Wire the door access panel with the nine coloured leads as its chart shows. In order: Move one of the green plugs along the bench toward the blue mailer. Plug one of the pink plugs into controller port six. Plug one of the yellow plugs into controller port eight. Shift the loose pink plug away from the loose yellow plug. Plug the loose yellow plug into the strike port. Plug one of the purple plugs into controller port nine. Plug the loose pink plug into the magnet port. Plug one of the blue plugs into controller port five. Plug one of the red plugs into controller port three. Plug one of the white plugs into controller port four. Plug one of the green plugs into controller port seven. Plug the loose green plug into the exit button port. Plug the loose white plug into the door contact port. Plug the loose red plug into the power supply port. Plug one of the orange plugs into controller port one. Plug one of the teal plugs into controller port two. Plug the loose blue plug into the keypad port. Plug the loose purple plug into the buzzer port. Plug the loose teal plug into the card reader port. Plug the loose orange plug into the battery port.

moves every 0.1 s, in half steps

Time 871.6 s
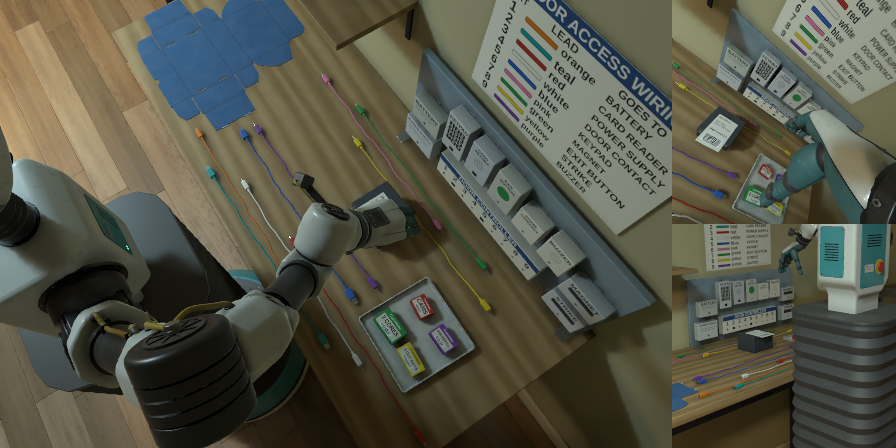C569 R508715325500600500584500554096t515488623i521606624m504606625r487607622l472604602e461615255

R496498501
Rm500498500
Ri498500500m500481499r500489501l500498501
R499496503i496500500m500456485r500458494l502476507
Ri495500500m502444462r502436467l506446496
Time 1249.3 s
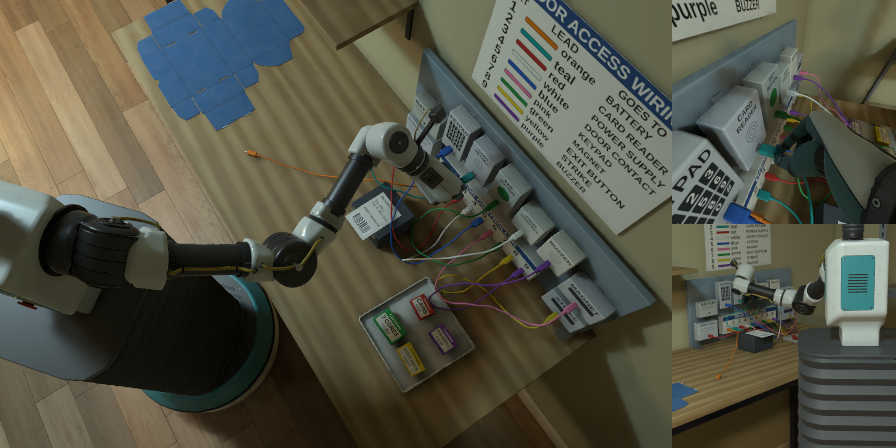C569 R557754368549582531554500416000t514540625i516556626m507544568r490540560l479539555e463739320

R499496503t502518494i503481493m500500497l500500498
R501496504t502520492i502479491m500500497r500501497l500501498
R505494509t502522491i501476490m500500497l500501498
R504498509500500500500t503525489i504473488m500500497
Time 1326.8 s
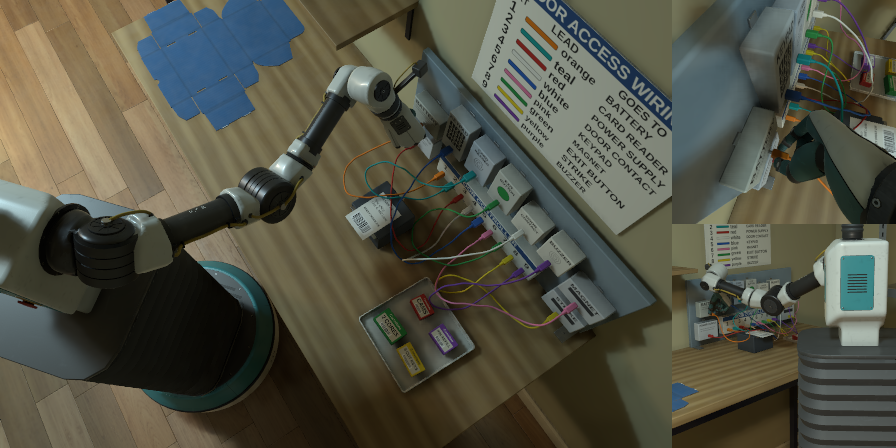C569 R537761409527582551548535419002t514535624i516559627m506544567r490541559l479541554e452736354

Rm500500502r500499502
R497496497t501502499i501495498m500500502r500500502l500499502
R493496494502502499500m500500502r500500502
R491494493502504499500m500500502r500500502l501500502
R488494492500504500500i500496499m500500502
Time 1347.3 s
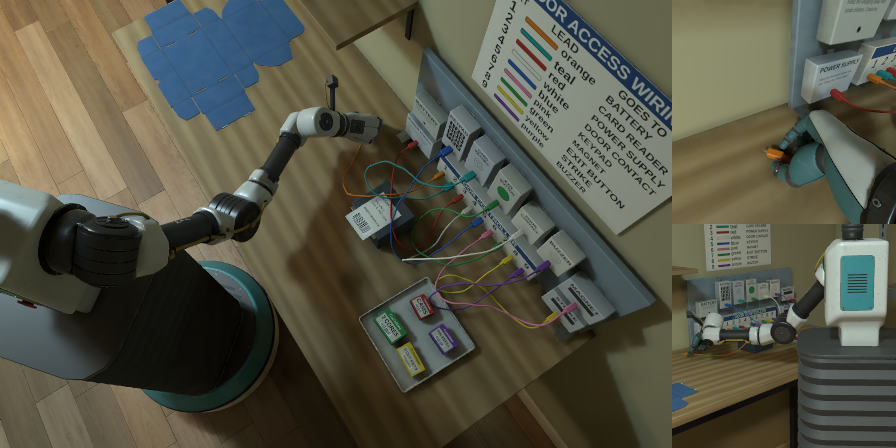C569 R508798438512582556598500478011t515529624i515565625m507544574r490541566l479539560e429758351

hold
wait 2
Rt499504500i500497500
hold
hold
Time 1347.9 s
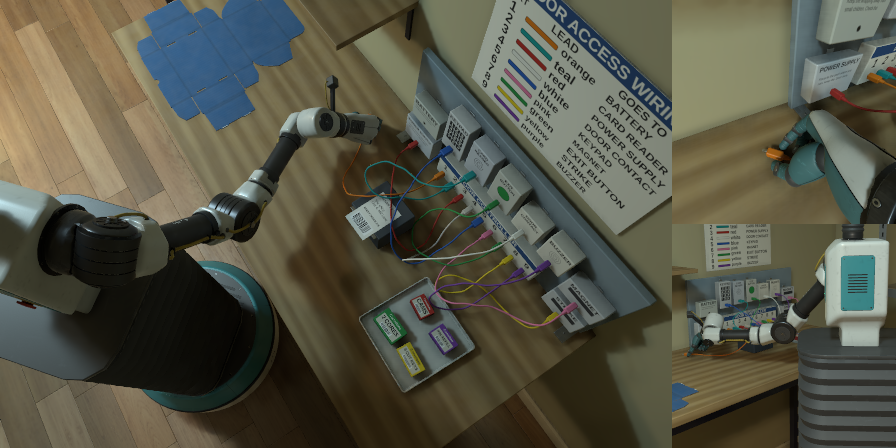C569 R508798437512582556598500478008t516530624i515563625m507544574r490541566l479539560e429758351

Rt499505500i500497501
Rt499505500i500497501
Rt499505500i500496500
R497502499t499505500i501493500
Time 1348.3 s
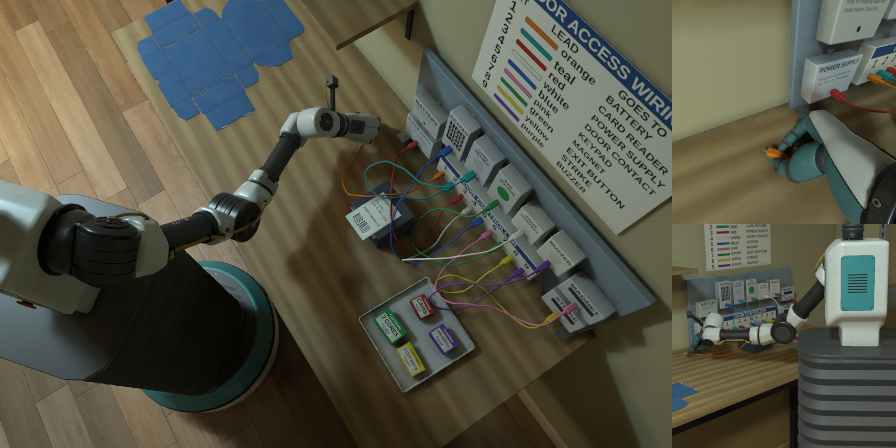C569 R508798437512582556598500478003t516534625i516561626m507544574r490541566l479539560e429758351

Rt499502499i500497499
Rt499508497i501492497m500500499r500500499l500501499
Rt500514494i502486494m500500497r500500497l500500497
Rt501519493i503483493l501500497
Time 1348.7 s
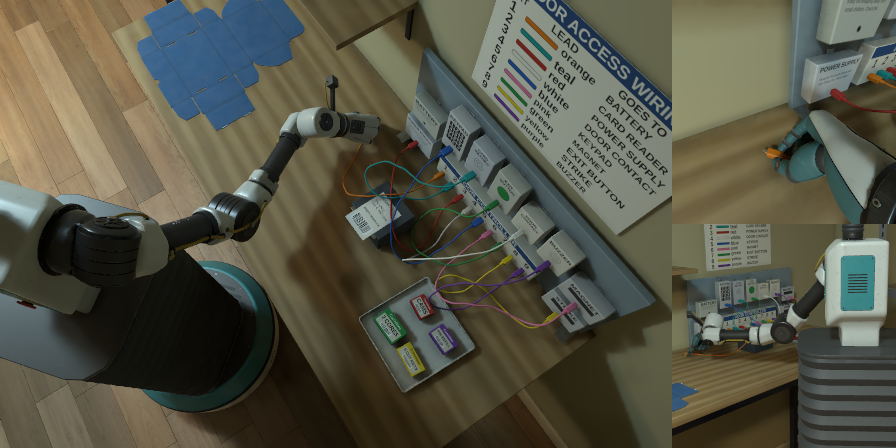C569 R508798438512582556598500478001t516535624i516558625m507544573r490541565l479539559e429758351

Rm500500497r500500497l501500497
Rm500500497r500500497l501501497
Rt501517494m500500497
Rm500500497r500500497l500500498
Rm500500497r500500497l500500498
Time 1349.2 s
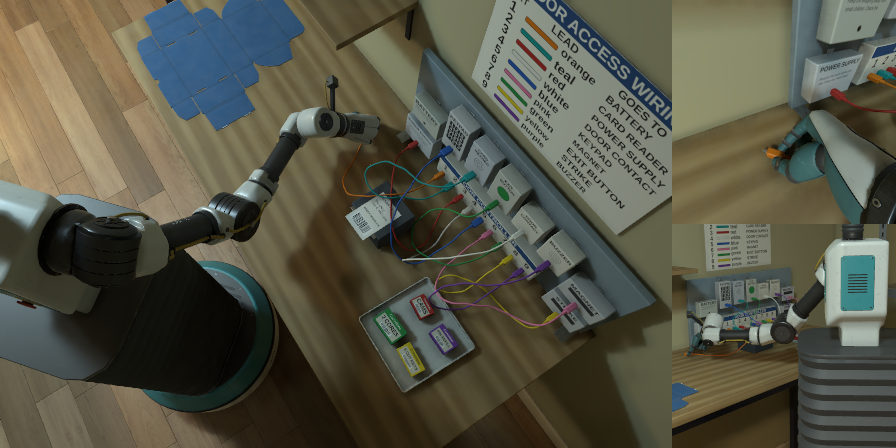C569 R508798438512582556598500478001t516535624i516558625m507544568r490540560l479540554e429758351

R496492495t501525490i504477490m500500497l500500498
R495474491t502527488i505474488m500500497r500501498l500501498
R494450479501504502500t502524490i504477490m500500497r500501498
R495428464501508504500t502516495i501484494l500501498
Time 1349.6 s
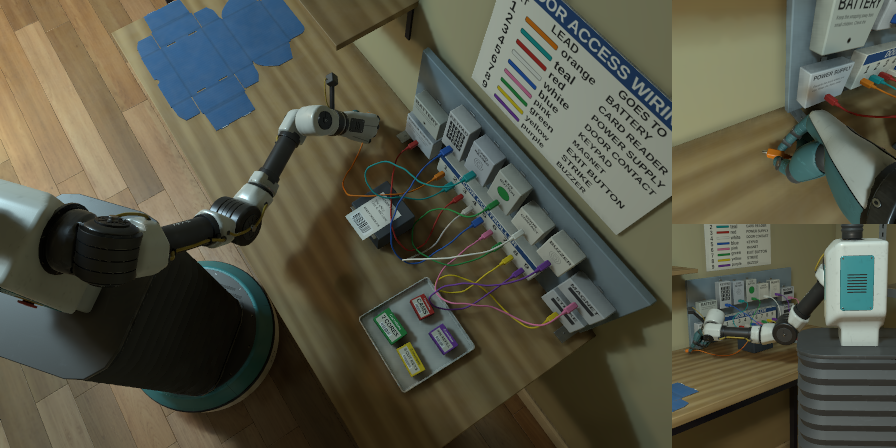C569 R508793435513582556597501476000t515536624i516558625m507544564r490541557l479541552e430759349

R495416442503516507500t502512496i502487495m500501498r499501498
R500408423506526510500t502515495i503485494l500501499
R508406409507536512500t502518493i503482493r499502499
R517402406508546514500t502521492i503479491
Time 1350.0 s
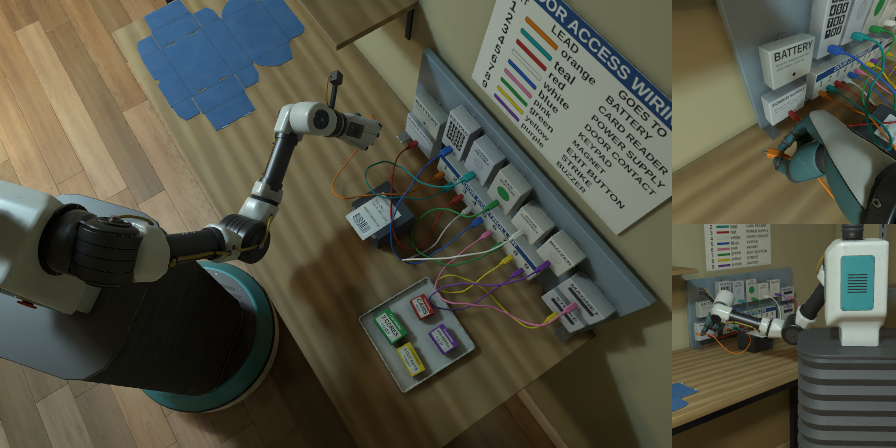C569 R509775419518581556590509458001t515536624i516558625m507545563r490542556l478542551e435761339

R530406411508550516500t503523490i504477490
R546410418511556517500t503526489i505474488
R559430436510554515500t503527488i505473487
R569454463507548512500
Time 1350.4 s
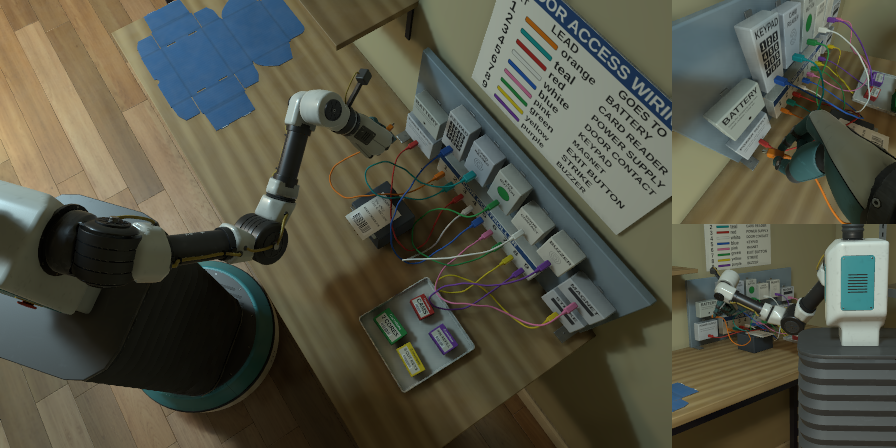C569 R519760405529579553568522430000t515537624i516558625m507545563r490543556l478542551e445754337

R568480487505538509500t503524490i504476489
R555498504504526505500t503520492i503479491
R538506509501518502500t503523491i503477490
R523506508500512500500t504525489i504474488
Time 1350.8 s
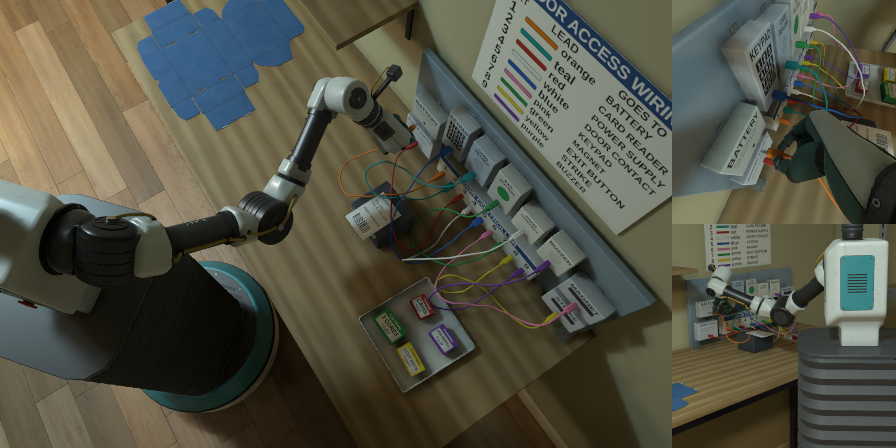C569 R530760405535580549554526420000t516537624i517558625m507545563r490543556l478542551e449746346

R512500504t504524490i503476489
Rt503515495i502484494
Rt502512496i502488496
hold
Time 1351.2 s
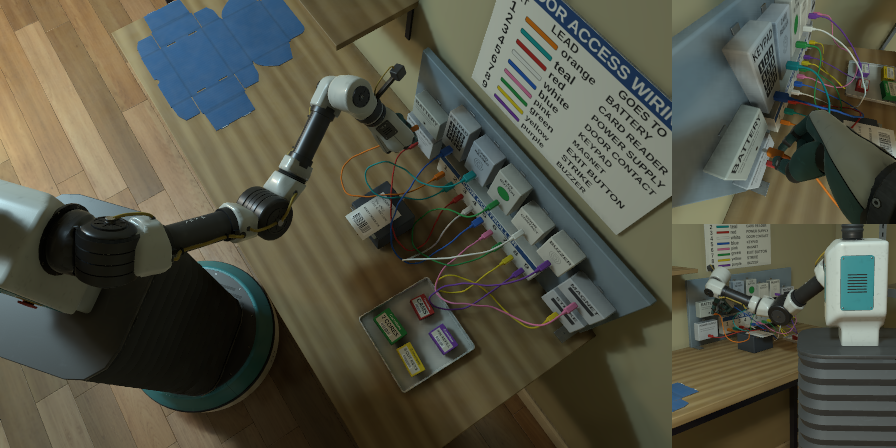C569 R532760406536579549553526419001t517536624i516559625m507545563r490543556l478542551e449745348

hold
hold
R501500504498500501500
R507500506499500503500
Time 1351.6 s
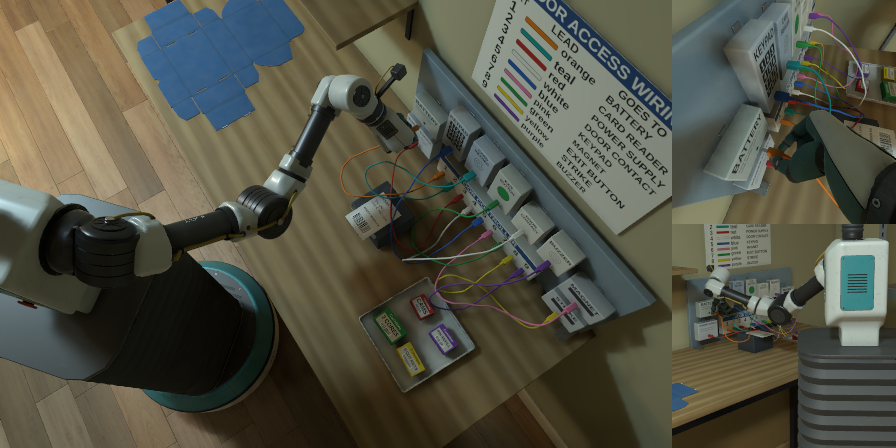C569 R532761406536580548552525419001t517536624i516559626m507545563r490543556l478542551e449744348

R509498507499498503500
R508496505
R508496503500502500500
R506496504503504501500
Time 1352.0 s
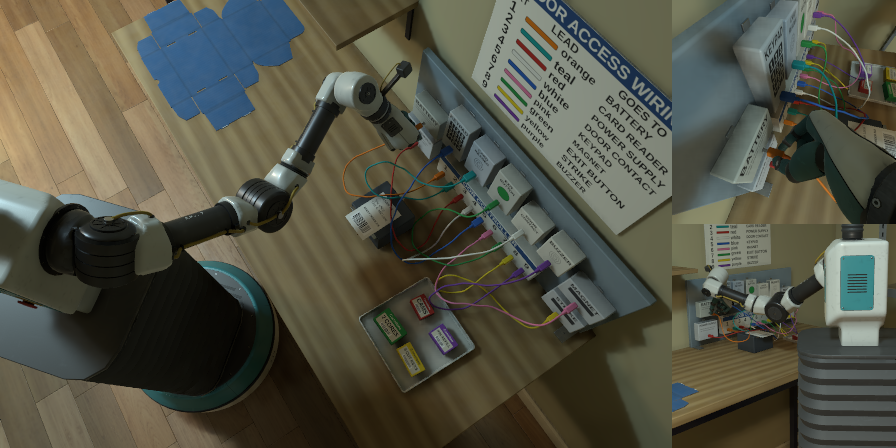C569 R534761407535580548552526419001t516536624i516559626m507545563r490543556l478542551e449742351

R505494507503504503500
R505496509503506503500t502515495i503484494
Rt503517494i503481493
Rt504520492i504478491
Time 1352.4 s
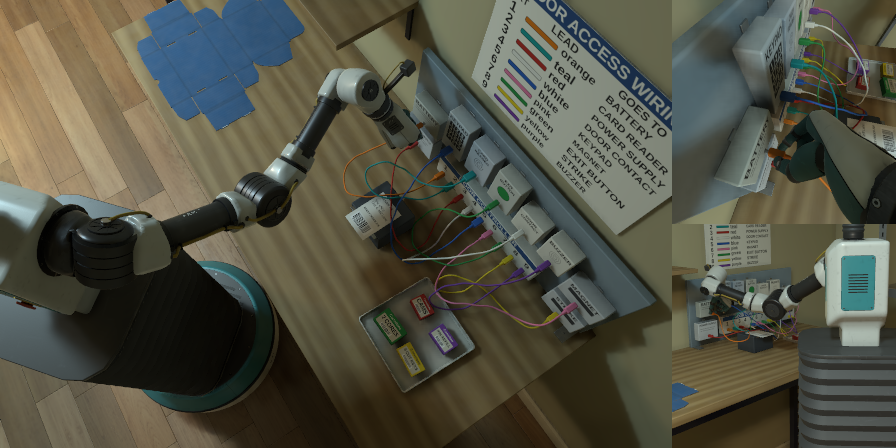C569 R535761408535580548549528417000t515537624i516559626m507545563r490543556l478542551e449739353

Rt505523491i505476490
Rt505525489i505474487
Rt505526489i505472487
R502496506500502500500t506527488i506471486
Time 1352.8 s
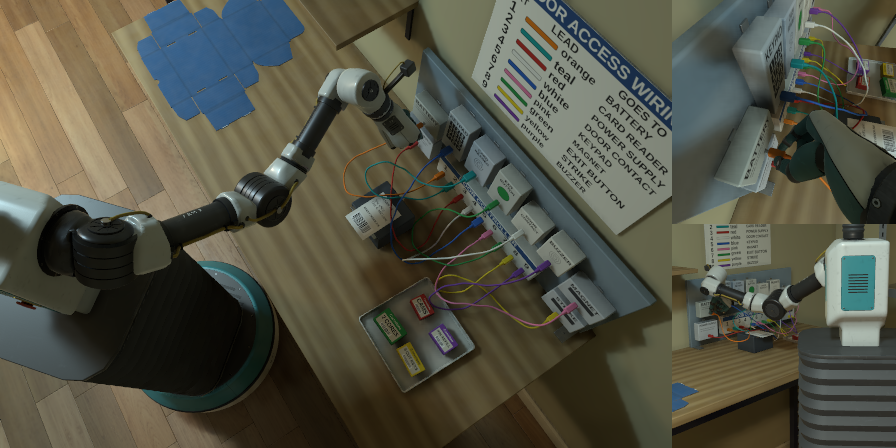C569 R535761408535580548549528417000t515537624i516559625m507545563r490543556l478542551e449739353

R503496507500508500500
R504496509502512499500
R504496509501514497500
R504496509501516497500
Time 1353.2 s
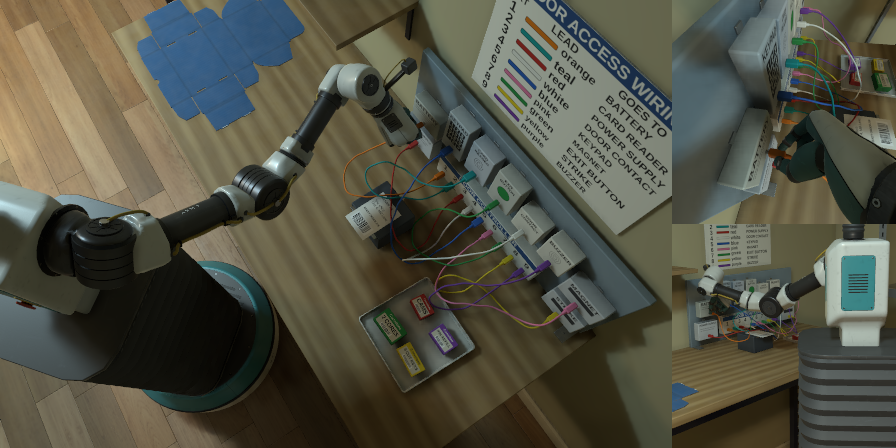C569 R535761409539581544542528413000t514537624i516559625m507545563r490543556l478542551e448737357

R504496509502516499500
R505498509502512499500
hold
hold
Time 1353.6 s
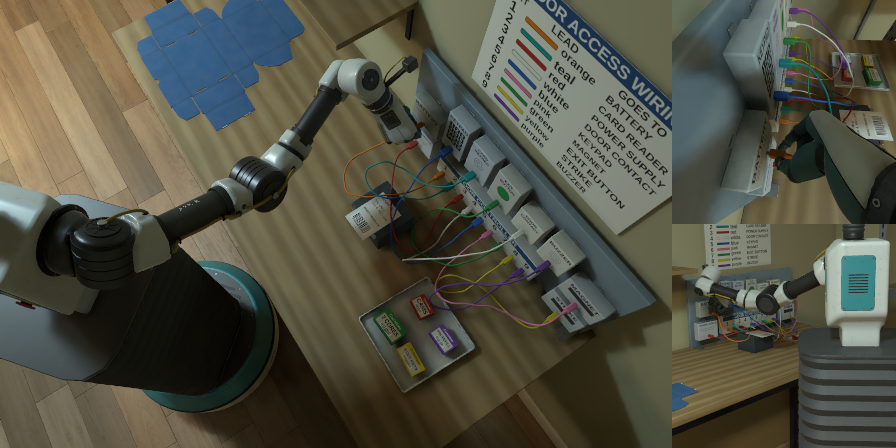C569 R535761409542581542535528411000t513537623i516559625m507545563r490543556l478542551e448734360

Rt509527488
hold
hold
R505498509t510528487
hold
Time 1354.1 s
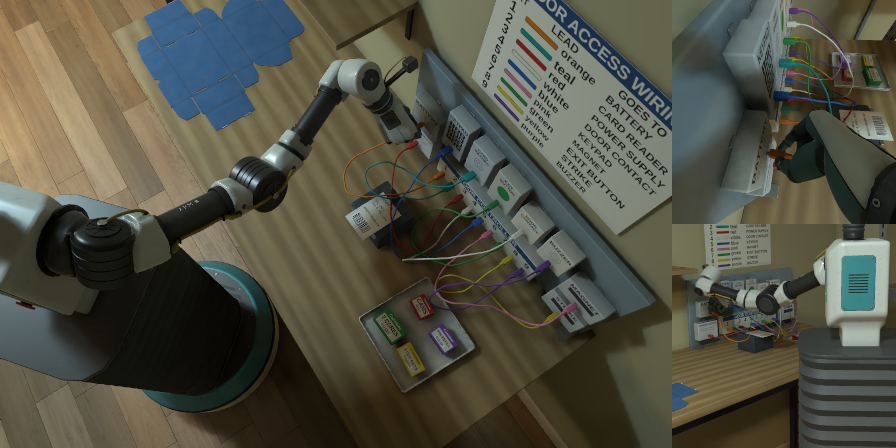C569 R535761409542581542535528411000t513538623i516559625m507545563r490543556l478542551e448734360

R508498510501502497500
hold
Rt505528487i506470485
hold
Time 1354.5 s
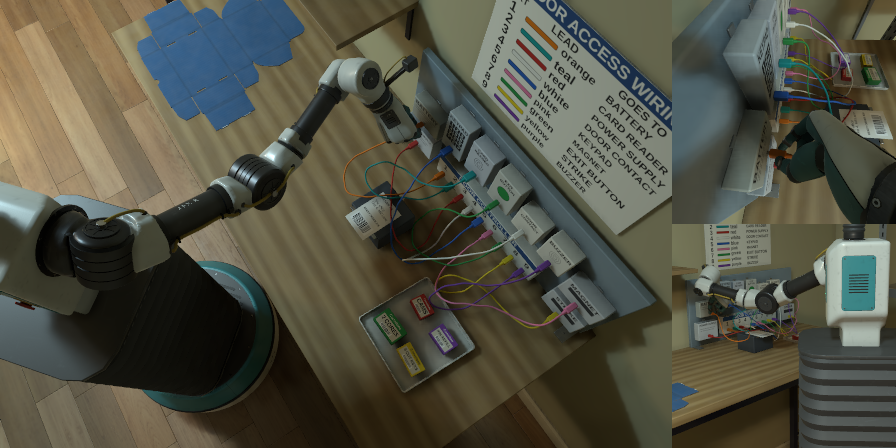C569 R536761409543580541534528410000t513538623i516559626m507545563r490543556l478542551e448733361

hold
hold
Rt509527488
R504496509
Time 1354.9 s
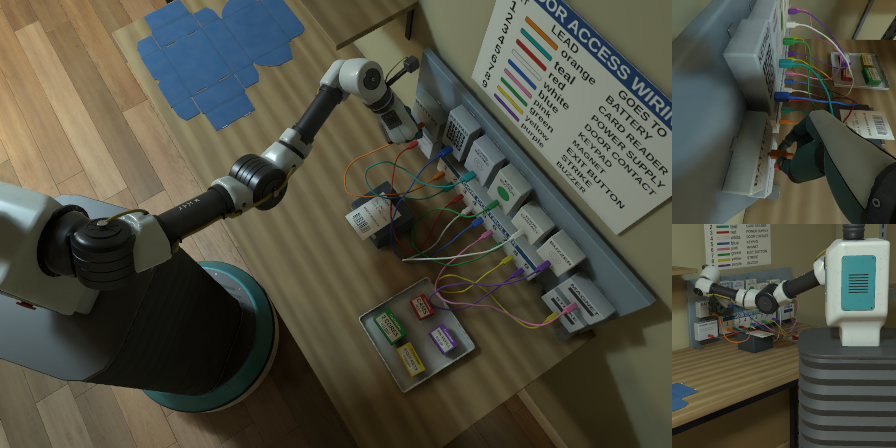C569 R536761409543581541534527410000t510539623i516560626m507545563r490543556l478542551e448733361

hold
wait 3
R503496507502496499500t511524489i506471486
R500496504502492499500t510522491i505473488
R499496503502492499500t510521491
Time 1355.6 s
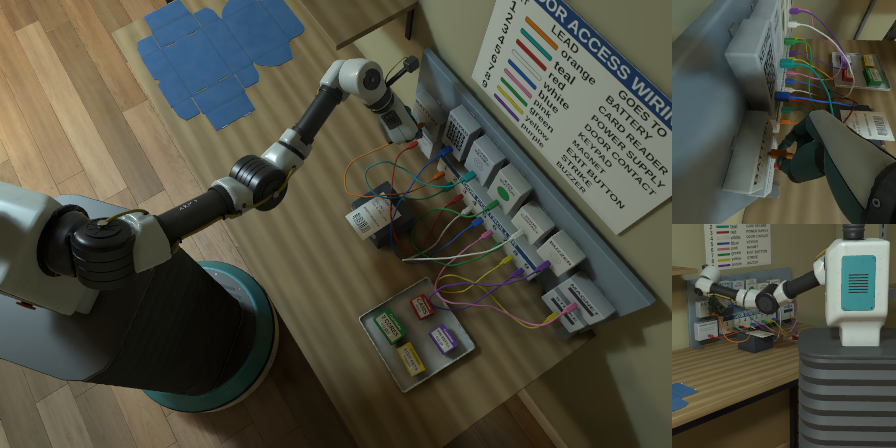C569 R536761409542580542536528411000t511539623i516560626m507545563r490543556l478542551e448734360

R498498501502492499500i505474489
R498498501500492500500t508521491i504475489
R497498499500492500500t508520492
R497496499502494499500i504476490
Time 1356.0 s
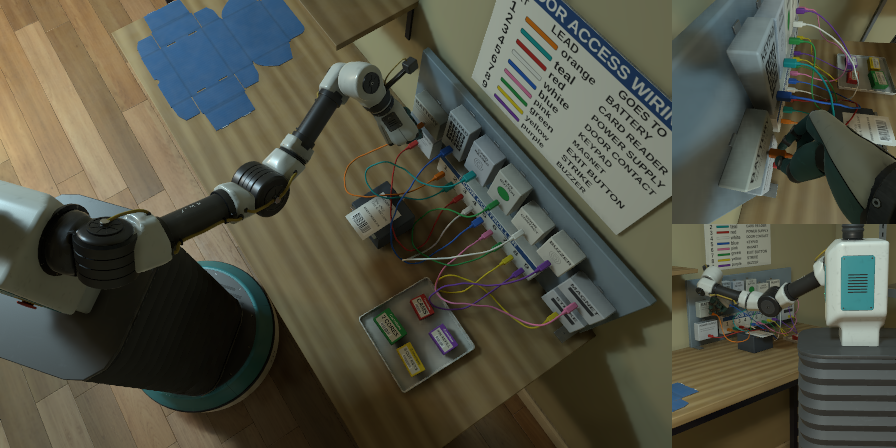C569 R536761409540581544540528413000t513538623i518560626m507545563r490543556l478542551e448736358

hold
hold
hold
Rt506514495i502482493
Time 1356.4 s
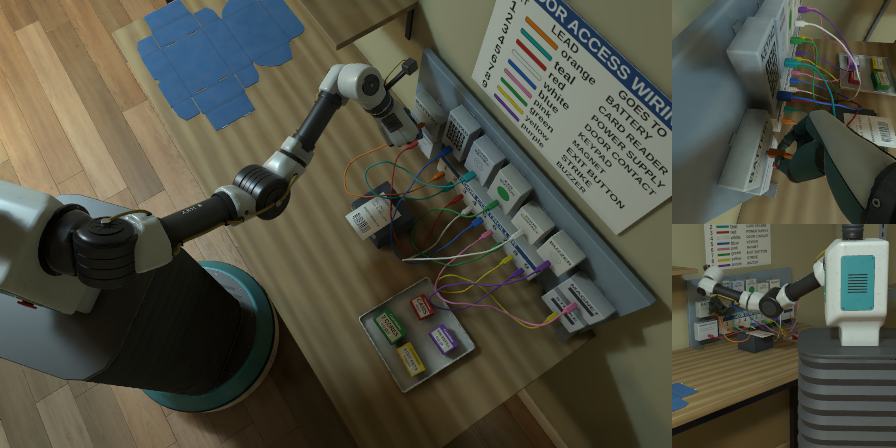C569 R536761409539580545541528413000t514538623i517560626m507545563r490543556l478542551e448737357

R498496501499498498500t505510497i501486495
R497496499t505507498i501489497
R497496499500498500500t504505499i500492498
Rt503504499i500494498m500500501r500500501l500500501
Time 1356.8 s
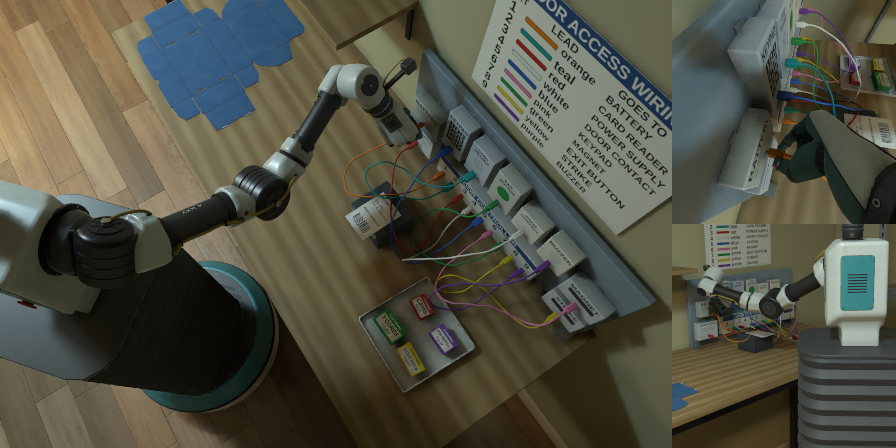C569 R535761409539580545542528414001t514536624i516559626m507545563r490543556l478542551e448737356

R499496496502498499500t502504499i500495498m500499503r500499502l501499502
Rt502503499i500496499m500499504r500499503l501499503
R497496497i500497499m500499504r500499503l501499503
Rt502503499m500500504r500499503l500499503
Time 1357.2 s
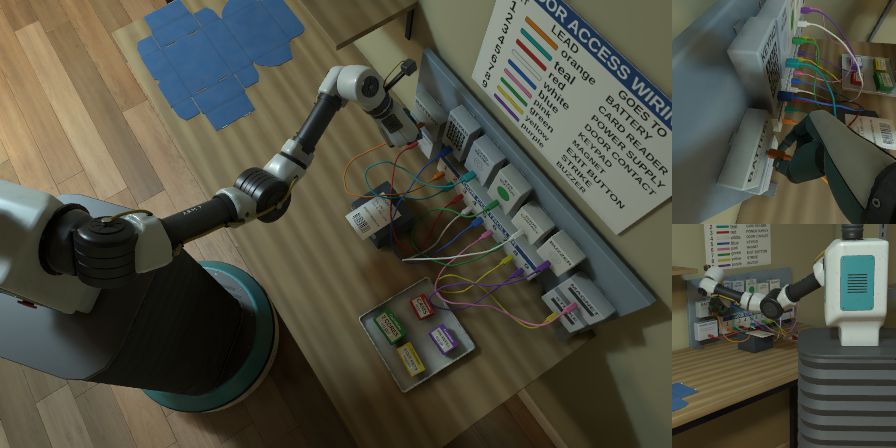C569 R535761408539580546543528414002t514535624i516560626m507544566r490542559l479541554e448738355

Rr500499503
R497496499t501502500m499500503l500499502
Ri500497500r500500502
Rm500500502l501500501
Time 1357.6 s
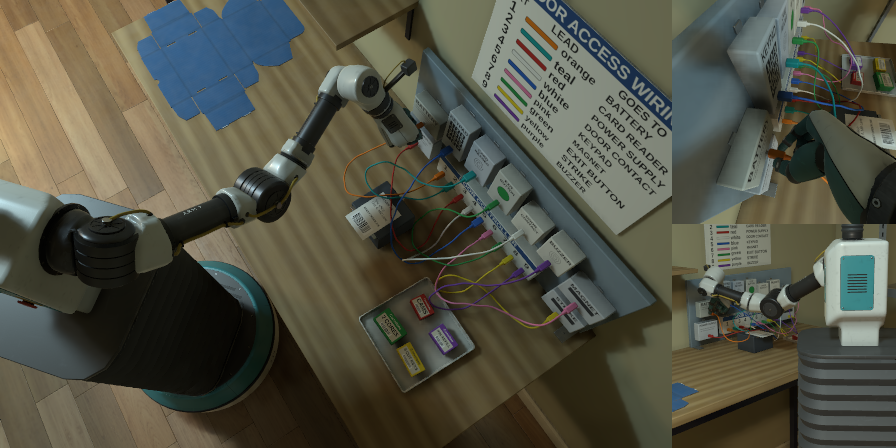C569 R535761408539580546543528414002t514534625i516560626m506544570r490541562l478539556e448738355

R495496498i500498499r500500502l501500501
R494498496m500500501
R492498497
R492498495l500500501
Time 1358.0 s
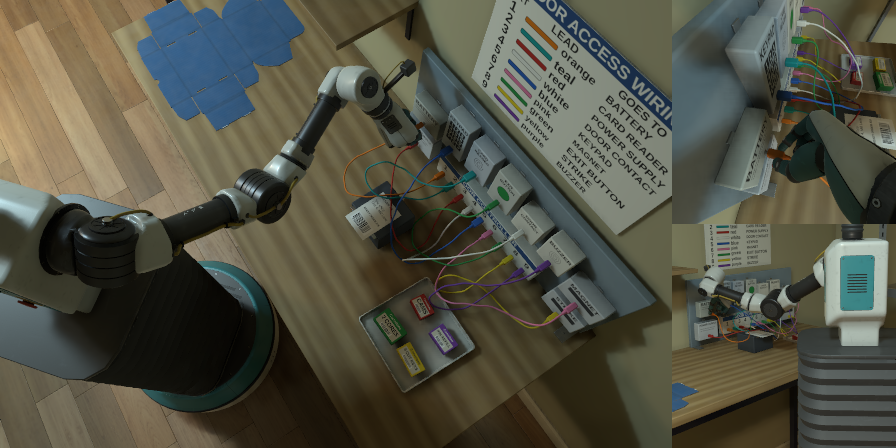C569 R535762408539580546543528414003t515534625i516559625m506544571r490541564l479539557e448739355

R492496495m500500501
R491498493t499502499
hold
hold
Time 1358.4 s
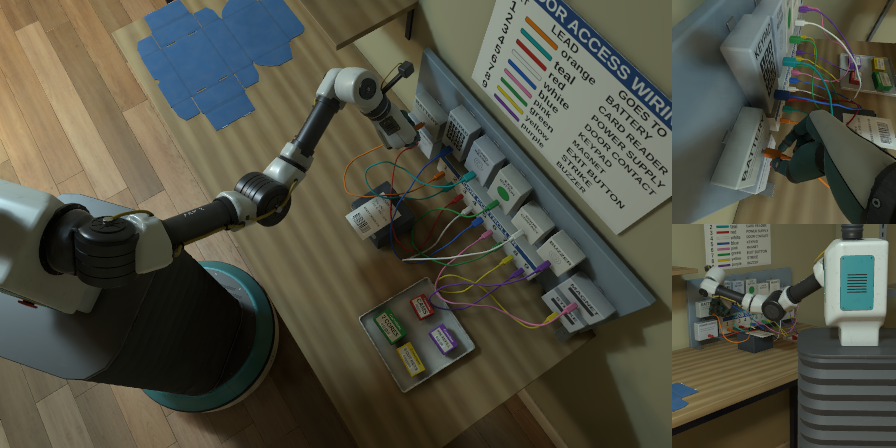C569 R534762408539580546543528414003t516534625i516559625m506544572r490541564l478539558e448740354

R495496498
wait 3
R495496498
R494496496
R494496496500498500500
hold
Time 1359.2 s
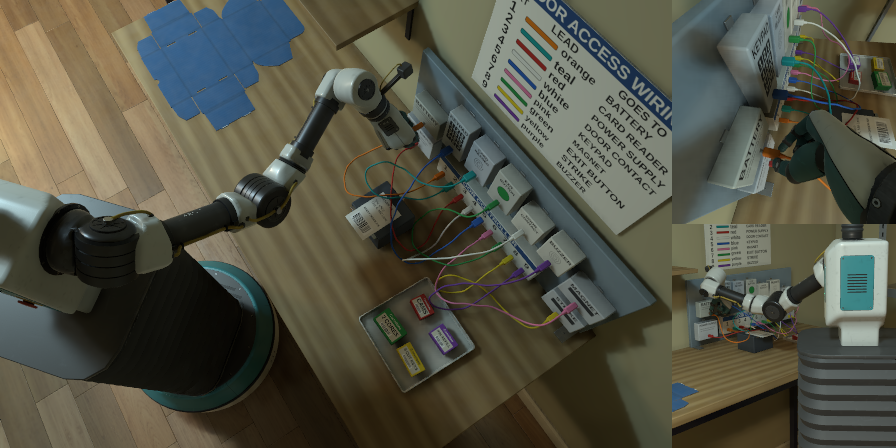C569 R533762407539580546543528414003t515534624i516559625m506544572r490541564l478539558e448741353

R494494496
hold
R494496496
hold
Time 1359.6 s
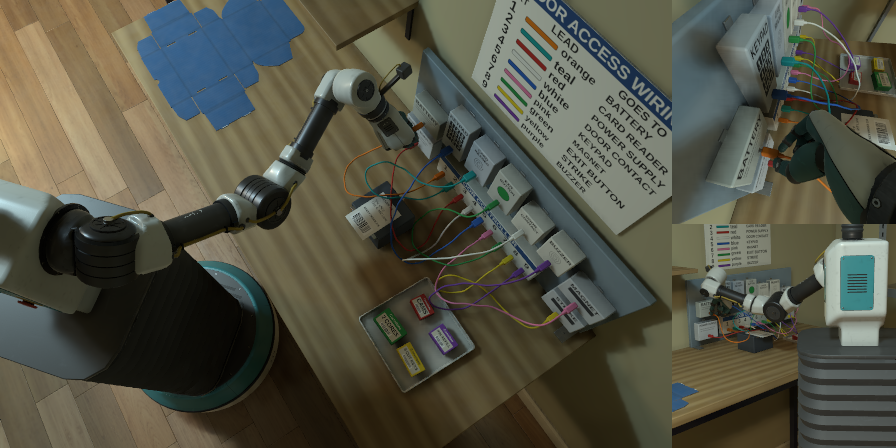C569 R533762407538580546544528415002t515534624i516559625m506544572r490541564l478539558e448741353

R495496498500498500500
R495496498
hold
R497496497
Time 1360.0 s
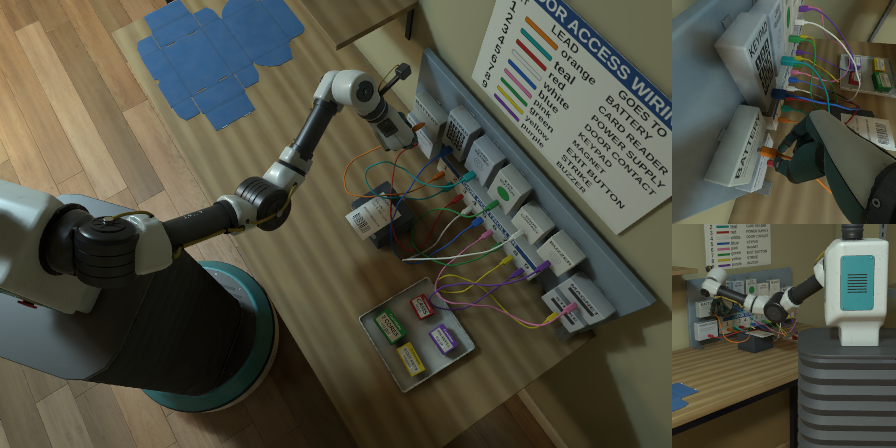C569 R533762407538580546544528415001t515535624i516558625m506544572r490541564l478539558e448742352

Ri500499500
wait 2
R497496497500498500500t501503499i501497499m500500499l501500499
R495496498500496500500t501504499m500500498r500500499
Rm500500497r500500498l500501498
R497496499i500498500r500500497
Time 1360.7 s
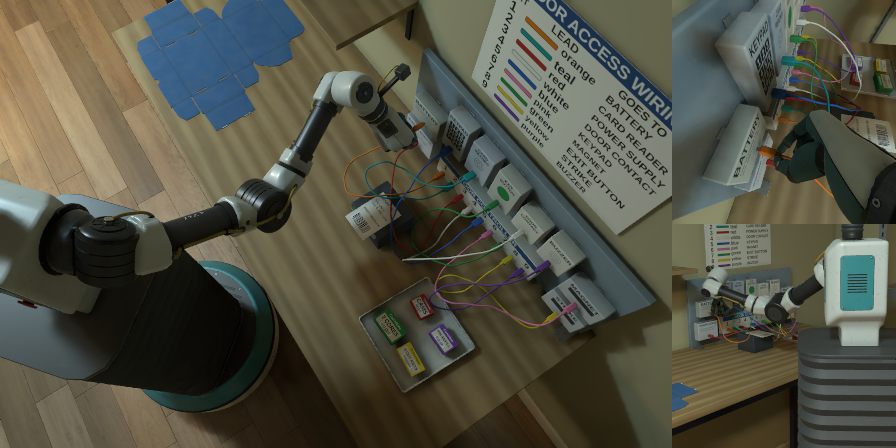C569 R532762406537580547546528416000t515537624i517556625m506544570r490541563l479540556e448742351

Rm500500498l500501498
hold
hold
Ri500497499
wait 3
R500494500500502500500
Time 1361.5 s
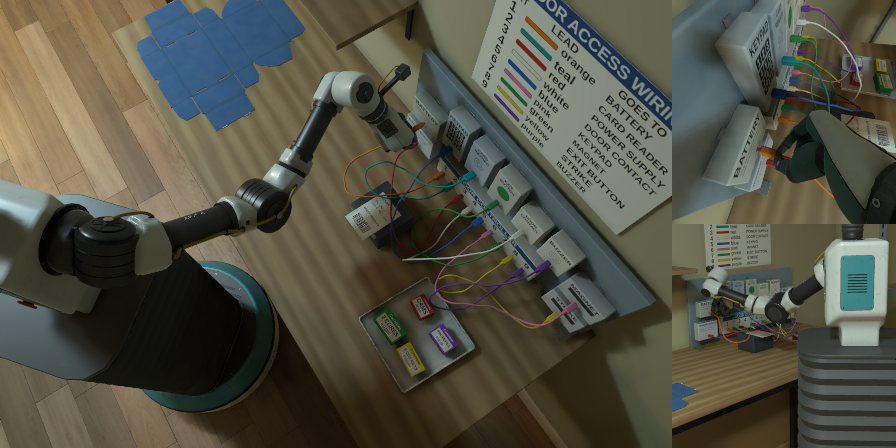C569 R532762406537580547546528416000t515537624i516556625m506544568r490541561l478540555e448742351

R503492501
R503492503500504500500
R504492505
R504494505499504498500
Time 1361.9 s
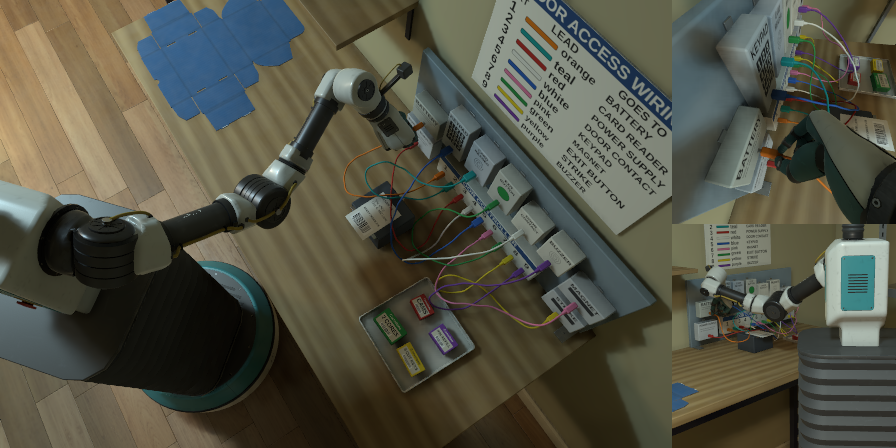C569 R533762407538581546544528414000t513537623i516556625m506544568r490541561l478540555e448741353

R504494505
Rt503502500
R504496505502500499500t503503500i501496499m500500499r500501499
Rl500500499
Rm500500498
